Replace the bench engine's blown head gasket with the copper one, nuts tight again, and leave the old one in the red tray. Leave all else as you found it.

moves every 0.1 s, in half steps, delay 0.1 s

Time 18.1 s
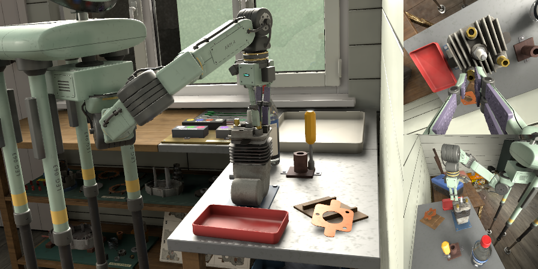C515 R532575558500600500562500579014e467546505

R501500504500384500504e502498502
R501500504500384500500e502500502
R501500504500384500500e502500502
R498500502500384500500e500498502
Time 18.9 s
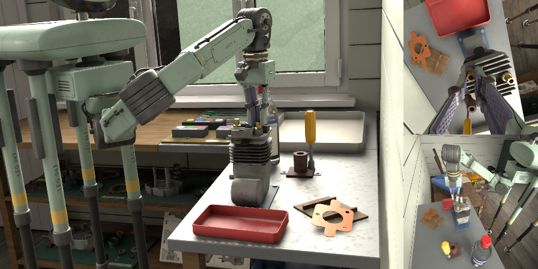C515 R532575560500600500411500546014e467546505

R496500501500382500500e496498499
R496500501500386500500e500502498
R498500498500386500500e500504498
R498500498500386500500e498502498
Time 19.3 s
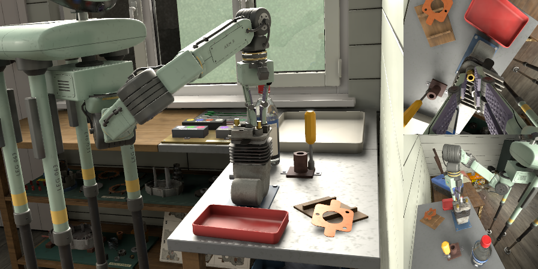C515 R531575560500600500403500475014e467546505

R498500498500382500500e500504498
R498500498500384500500e496498499
R497500496500382500500e492494499
R499500496500382500500e498502498
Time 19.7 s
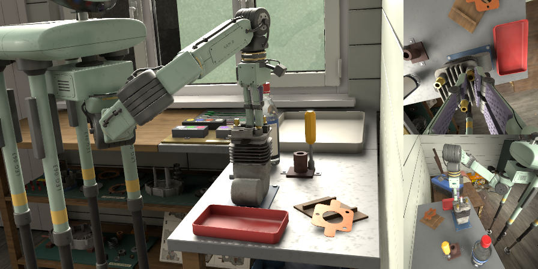C515 R531575559500600500454500411014e467546505

R499500496500384500500e502506498
R501500496500384500500e506512497
R501500496500392500500e514524496
R502500498500430500500
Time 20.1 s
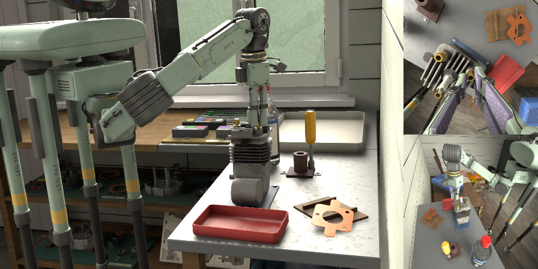C515 R531575559500600500535500406014e467547504

R500502500500474500500
hold
hold
R500502500500534500510e488484502
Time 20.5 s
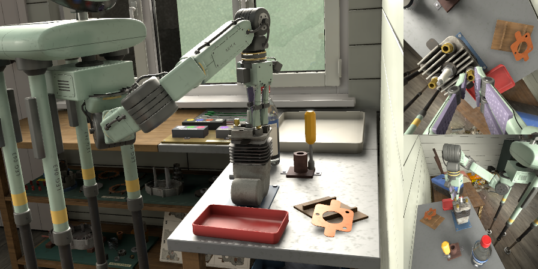C515 R531575558500600500554500416014e469550504

R498502502500570500505
R498500502500598500500e473456508
R499498504500608500500e469448511
R500500502500614500500
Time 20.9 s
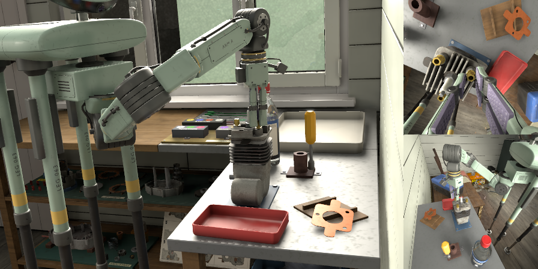C515 R530575559500600500504500400019e465545505

R501500504500616500500e485472508
R503500504500614500500e491480507
R503500504500616498500e497490505
R502500502500614498500e504504499
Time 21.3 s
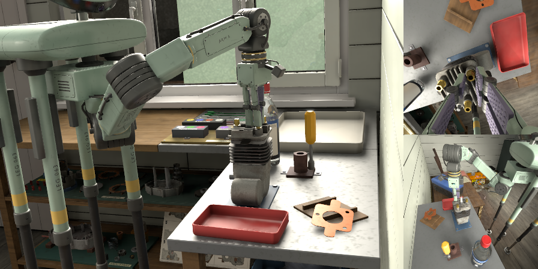C515 R531575560500600500429500430019e461537507

R504500501500614500500e504500501
R506500501500614500500e503496504
R504500501500618500500e506504501
R502500500500616500500e502500500
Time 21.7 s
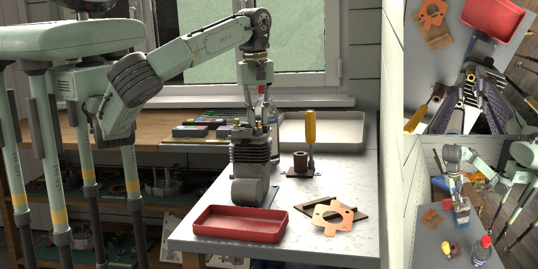C515 R532575560500600500401500516019e462537507

R504502497500614500500e500498500
R504500497500618500500e504504499
R504500497500614500500e500502500
R503500495500614500500e498498500
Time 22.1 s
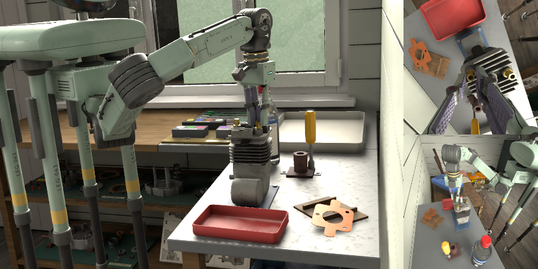C515 R532575560500600500437500578019e462538507

R501500496500616500500e502506498
R501500496500616500500e498502498
R501500494500618500500e496498499
R499500494500614500500e496498499
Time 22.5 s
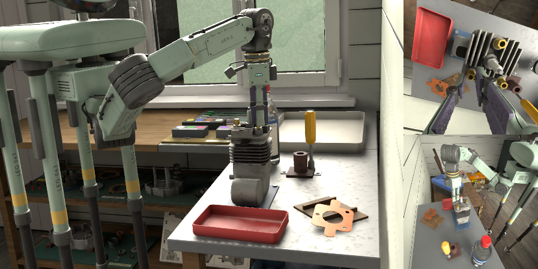C515 R533576559500600500515500599019e462538507

R497500496500616500500e495500497
R495500497500616500500e495502497
R495500497500616500500e495502497
R495500497500616500500e496502499
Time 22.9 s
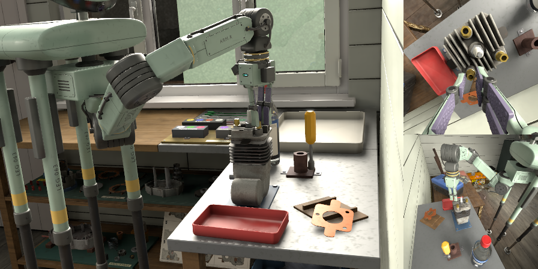C515 R532575558500600500584500555019e461537507

R496500499500606500500e500506498
R496500501500570500500
R498500500500528500500
hold
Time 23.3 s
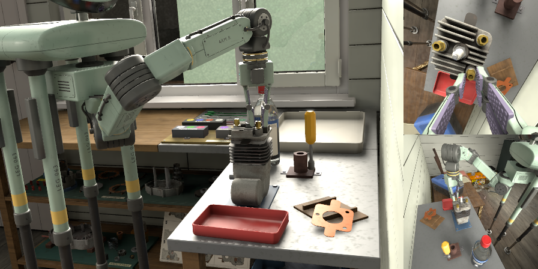C515 R531575557500600500600500497019e461538506

hold
R502502500500464500490
R504500501500428500500
R507500503500404500500
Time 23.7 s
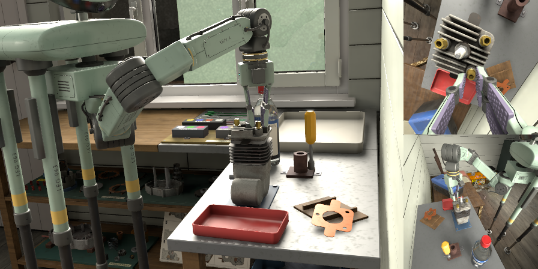C515 R531575557500600500599500513018e461539506

R505500503500392500500e529538493
R505500503500384500500e516516500
R503498504500384500500e507500503
R503498506500386500500e507502503
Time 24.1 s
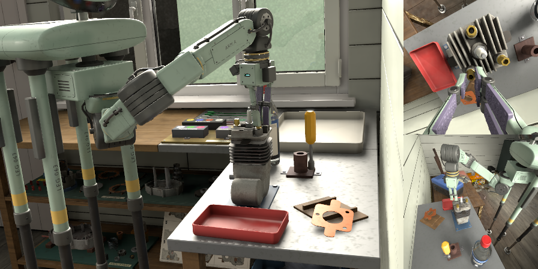C515 R532575558500600500561500579014e467546505

R501498506500384500500e503496504
R501498506500384500500e502498502
R499498504500386500500e502498502
R499498504500386500500e500496502
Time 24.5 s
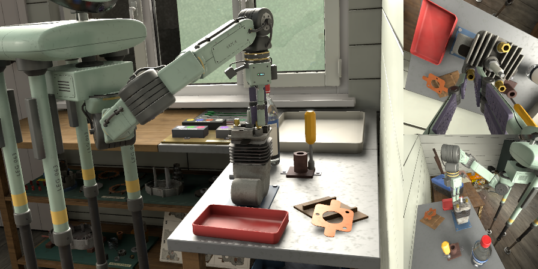C515 R533575559500600500483500599014e467546505

R497498505500384500500e504502501
R497498505500384500500e500498500
R496496503500384500500e500500500
R494496501500384500500e498498500
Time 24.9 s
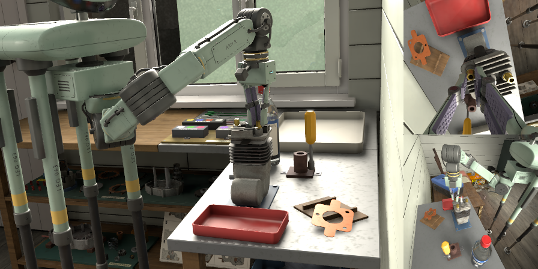C515 R532575560500600500416500554014e468546505

R494496501500384500500e498498500
R494496499500386500500e496494501
R496496499500386500500e496494501
R495496497498384500500e494492501
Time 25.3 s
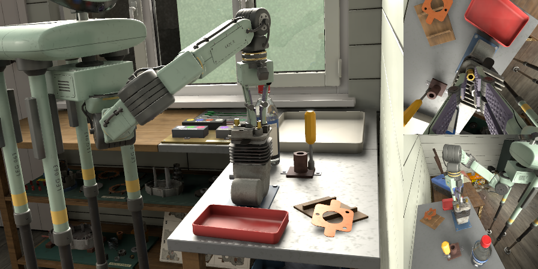C515 R531575560500600500404500473014e467546505

R495496497500386500500e500504498
R497496494500384500500e498500498
R497496494500386500500e492490501
R499496494500386498500e496498501
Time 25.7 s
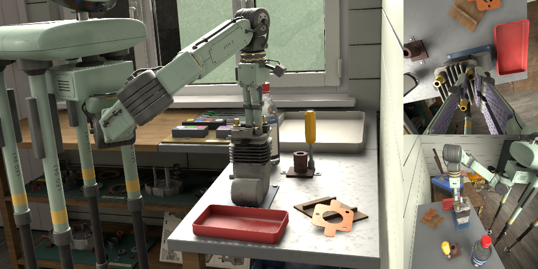C515 R530575559499600500455500411014e466546504

R499494494500384498500e498498500
R501494494500384500500e508510499
R501494496500392500500e518526497
R501494496500430498500
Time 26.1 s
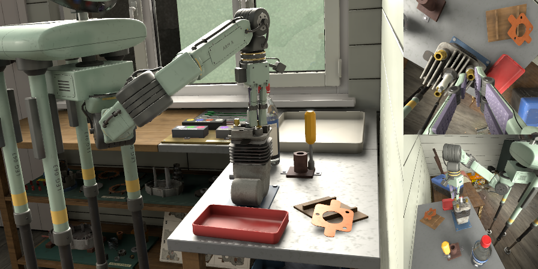C515 R530575558499600500535500406014e466547504

hold
R500494500500496500500
hold
hold
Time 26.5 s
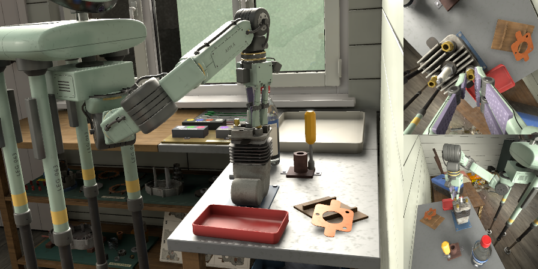C515 R530575558499600500555500416014e468551504

R500494502500536498510
R498496502500574498505e479464505
R499498504500600500500e469448509
R499502506500610500500
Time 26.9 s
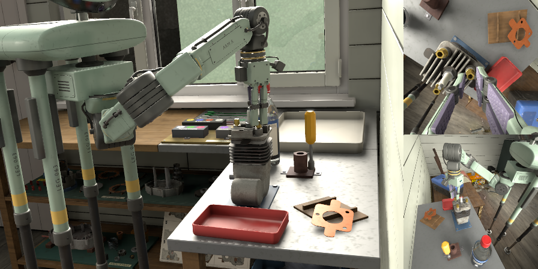C515 R530574558500600500524500403019e466547504

R501502506500616500500e470448515
R501500504500614500500e483470509
R503500504500616500500e493482507
R505502505500616500500e501494504
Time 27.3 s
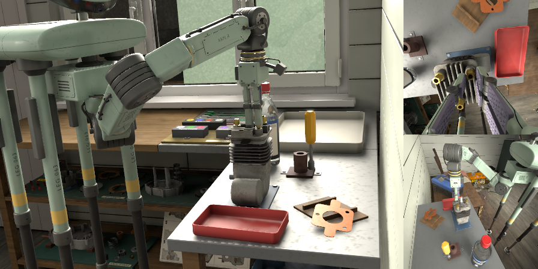C515 R530575559500600500445500417019e461538507

R505502503500614500500e506504501
R504500501500614500500e510510496
R504500499500616500500e502500500
R506500501500616500500e502498502
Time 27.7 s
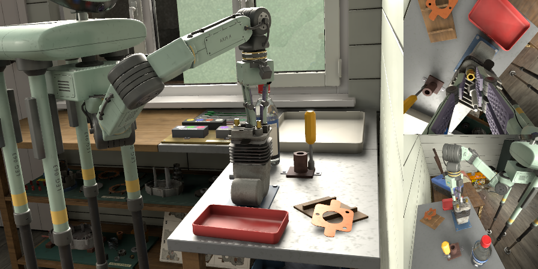C515 R531575560500600500400500495019e462537507

R506500499500618500500e504504499
R506500497500618500500e500498502
R503502495500614500500e500500500
R501500496498616500500e504506497
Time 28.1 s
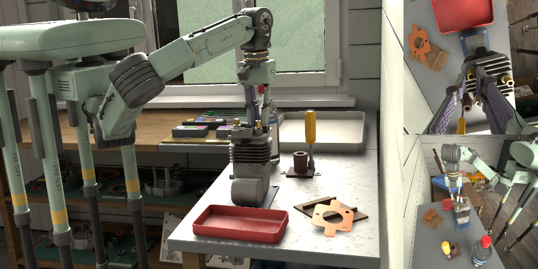C515 R532575560500600500423500563019e463537507

R501500496498614500500e500500500
R503502495500616500500e498500500
R501500496500618498500e494496501
R499500494500614500500e496498499
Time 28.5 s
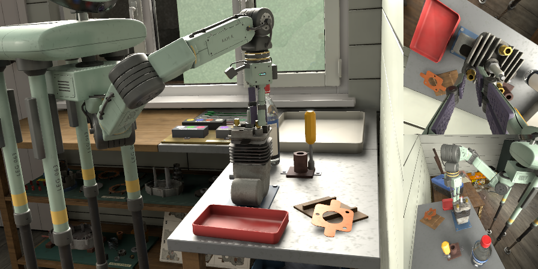C515 R533575559500600500495500600019e463538507

R497500494500616500500e499506496
R497502494500616500500e495502497
R497502496500614500500e494498499
R495500497500616500500e494498499
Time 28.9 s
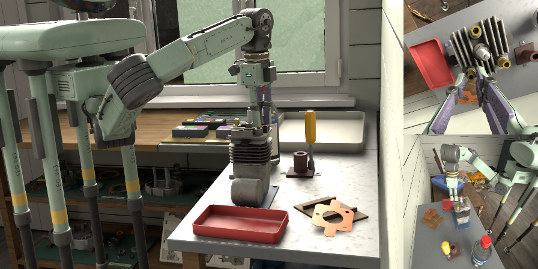C515 R532575558500600500570500571019e462538507

R496500499500618500500e496500499
R496500499500608500500e497504496
R496500501500568500500
hold
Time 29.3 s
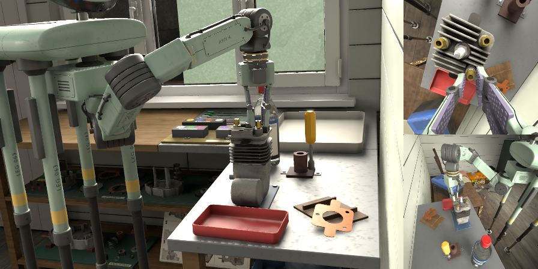C515 R531575557500600500600500500019e461538506

R500500500500504500500
hold
R500500500500494500489
R502500500500464500500
R504500501500430500500
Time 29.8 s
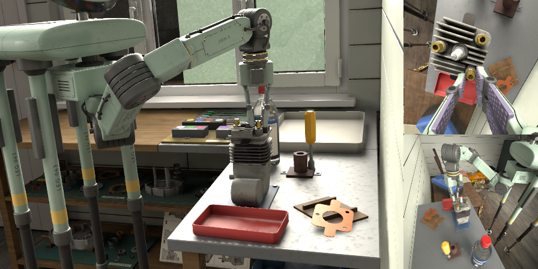C515 R531575557500600500600500497019e460538506

R504500501500404500500
R505500503500390500500e529540493
R505500503500386500500e516518500
R503500504500386500500e507500503
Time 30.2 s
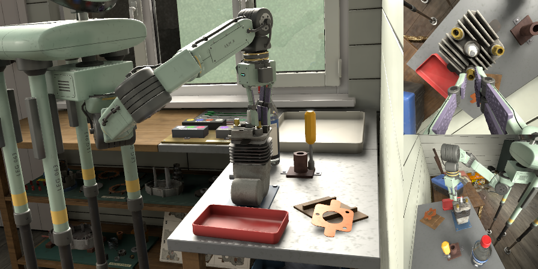C515 R532575558500600500583500556014e466545505

R503500506500384500504e506502501
R501500506500384500500e502498502
R499500506500384500500e502500502
R499498504500386502500e502500502
